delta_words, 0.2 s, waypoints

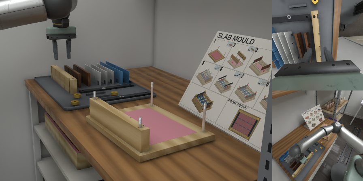R -300 267 1375, 0 100 0, -87 0 -48, 42. Base. Camera 400, 0 29 96, 100 -2 0

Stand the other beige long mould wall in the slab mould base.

R right 2 down 25 near 1 tipaway 0
